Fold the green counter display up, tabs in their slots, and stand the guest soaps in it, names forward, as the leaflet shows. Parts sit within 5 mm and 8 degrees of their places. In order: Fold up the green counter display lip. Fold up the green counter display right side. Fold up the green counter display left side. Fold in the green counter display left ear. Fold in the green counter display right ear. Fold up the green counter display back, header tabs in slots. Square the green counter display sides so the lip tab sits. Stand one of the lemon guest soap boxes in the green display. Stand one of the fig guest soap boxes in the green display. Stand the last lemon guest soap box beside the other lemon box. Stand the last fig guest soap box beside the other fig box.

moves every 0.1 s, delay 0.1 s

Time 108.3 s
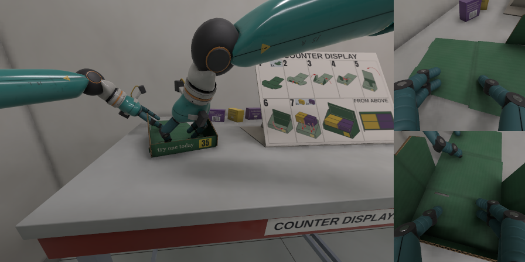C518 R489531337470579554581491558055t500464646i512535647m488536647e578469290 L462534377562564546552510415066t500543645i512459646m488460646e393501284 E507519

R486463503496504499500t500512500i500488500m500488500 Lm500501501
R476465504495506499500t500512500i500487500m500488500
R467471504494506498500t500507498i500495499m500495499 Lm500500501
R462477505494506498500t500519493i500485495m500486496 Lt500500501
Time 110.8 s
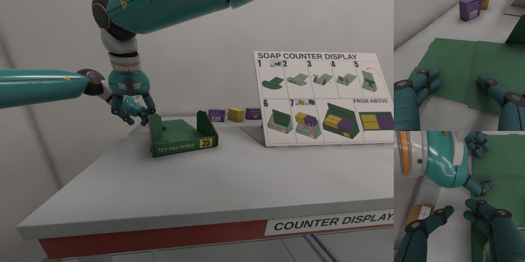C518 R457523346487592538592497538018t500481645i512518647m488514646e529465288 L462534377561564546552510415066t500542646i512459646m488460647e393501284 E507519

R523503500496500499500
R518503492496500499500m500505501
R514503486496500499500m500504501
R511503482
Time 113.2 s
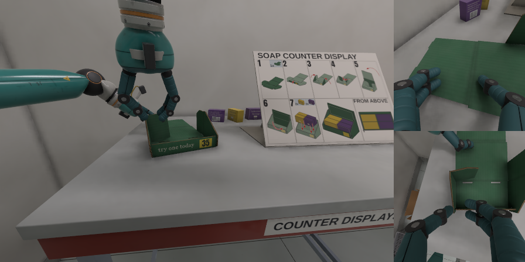C518 R476513321489594533592498539020t500481645i512518646m488518646e557454292 L462534377561564546553511416066t500542645i512459646m488459647e393501284 E507519

hold
Lm500495501
Lt500500501
R502501506 Lm500495500
R515496524
R529490543501500501500
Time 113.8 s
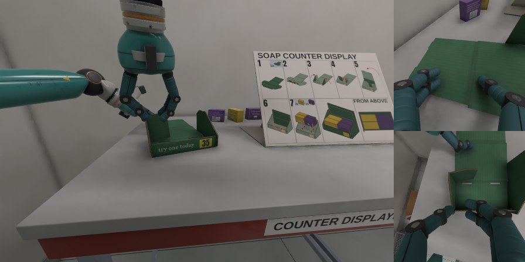C518 R477513323489594532592498539020t500481645i512518646m488518646e557455292 L462534377561564546552511416065t500542646i512459646m488459647e393501284 E507519

R536488552502500502500
R538491552502500501500
R540497550502500501500 Lt500501501
R543503549502500501500
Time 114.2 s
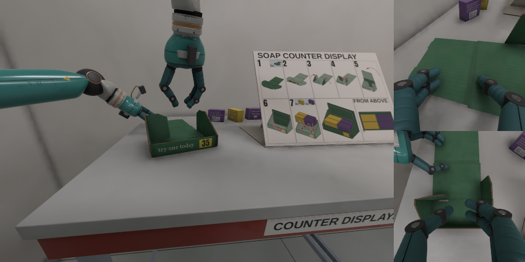C518 R493509343487593535592498539020t500481645i512518646m488518646e567455291 L462534377562564546552510415065t500541646i512459646m488459646e393501284 E507519

R545507548502500500500
R542509546502500500500
R533520535502500500500 Lm500496501
R521531522 Lt500502501
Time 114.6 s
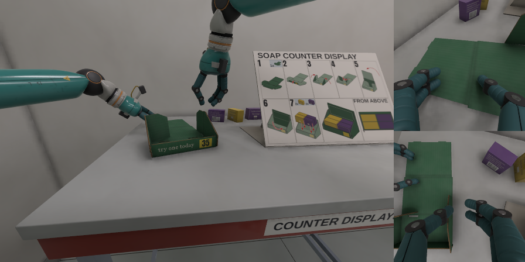C518 R511511362486592537592498539020t500481645i512518646m488518646e574458290 L462534377562564546552510415065t500541646i512459646m488459646e393501284 E507519

R512533512501500500500 Lt500502500
R505527506
R497517501 Lm500496501
R488508497
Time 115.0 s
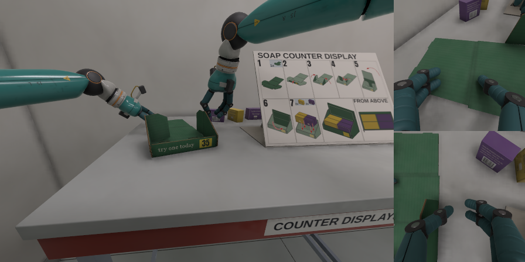C518 R516523366486592538592498539020t500481645i512518646m488518646e576465290 L462534377561564546552511415066t500542645i512459646m488459647e393501284 E507519

R480503494499500500500
R476502491
R474503487497500499500 Lt500502501
R477504484496500498500t500496501
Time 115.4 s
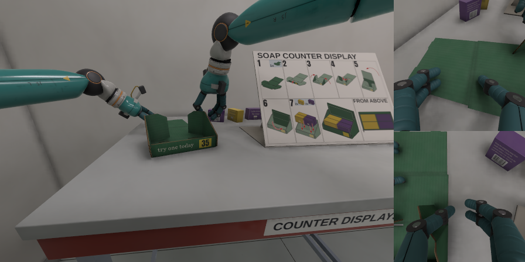C518 R507523362486592536592499539017t500484645i512518646m488518646e571465291 L462534377561564546552511415066t500542645i512459646m488459647e392501284 E507519

R486504482496500498500
R495503479496500498500t500496501
R503502479t500497501e512493498
R507502479
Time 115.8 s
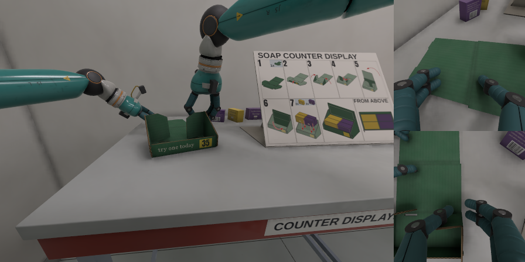C518 R504524354488594532592499539020t500480646i512518646m488518646e571465291 L462534377561564546552511415066t500542645i512459646m488459647e393501284 E507519

R508502480
R508503480
R508502480
R509502480t500502499
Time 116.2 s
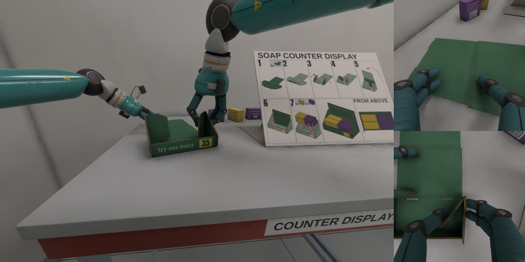C518 R507524343488594533592498539023t500478646i512518646m488518646e580462289 L462534377561564546552511415066t500542645i512459646m488459647e393501284 E507519

R509500481499499500500
R507496482t500503499
R502482488t500503499
R497470496499500500500
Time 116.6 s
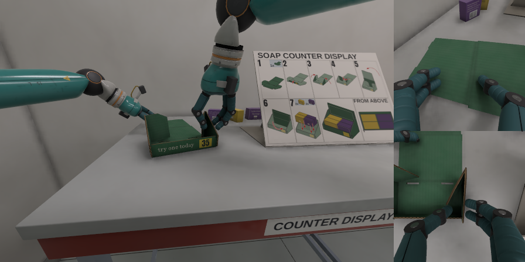C518 R510522336488594532592498539021t500480646i512518646m488518646e585461287 L462534377561564546552511415066t500542645i512459646m488459647e393501284 E507519

R497477501t500501500 Lm500495500
hold
hold
Lt500502501
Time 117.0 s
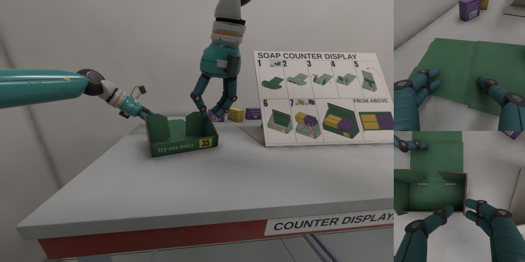C518 R510514335488594532592498539020t500481645i512518646m488518646e585456287 L462534377562564546552510415066t500542645i512459646m488459646e393501284 E507519

Lm500495501
hold
R497501501501500500500t500495500i500505500m500505500
R483500498507498501500t500487500i500513500m500513500
R468501495513496502500t500479500i500521500m500521500
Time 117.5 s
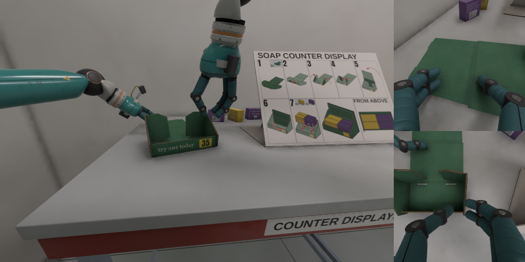C518 R509514335488594533592498539021t500480645i512518646m488518646e585456287 L462534377562564546552510415066t500542646i512459646m488459646e393501284 E507519

R462511494516495503500t500481500i500519500m500519500
R465522496516494503500i500513500
R475530502512495502500
R485532508507496502500 Lt500503501m500496501
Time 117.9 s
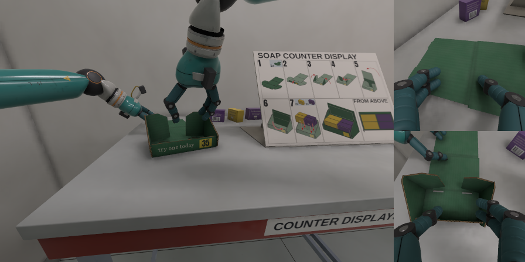C518 R495518333482584551589492544062t500460646i512538646m488538647e579460289 L462534377562564546552510415066t500542646i512459646m488459646e393501284 E507519

R491534511504497502500e493520502
R494533511502498501500
R496520508501498501500
R499508504
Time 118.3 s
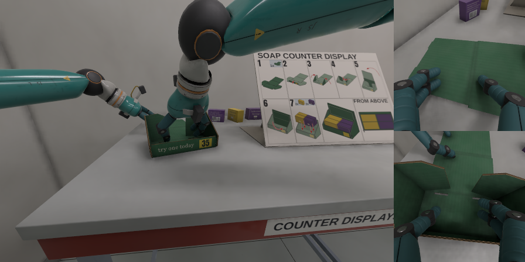C518 R489531336478579556587490548065t500458646i512541646m488540646e575468290 L462534377562564546552510415066t500542646i512459646m488459647e393501284 E507519

R500502502500500500500 Lm500495501
hold
hold
R500504503
